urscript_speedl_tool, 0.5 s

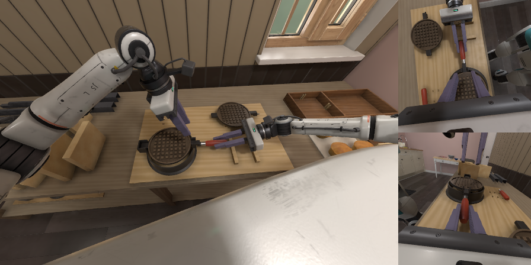R 75 477 293, -94 34 -8, -8 0 100, 24. L -45 355 283, 29 96 2, 8 0 -100, 40. Base. Head -19 54. Camera 534, 0 81 59, 100 0 0

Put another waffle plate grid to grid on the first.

speedl(in_tool([0.006, 0.000, -0.005, 0.00, -0.01, 0.00]), a=5) # right
rq_move(176) # right
speedl(in_tool([-0.007, 0.002, -0.005, 0.00, 0.01, -0.01]), a=5) # left
rq_move(176) # left
set_base([0.000, 0.000, 0.000])
set_head([0.00, 0.00])
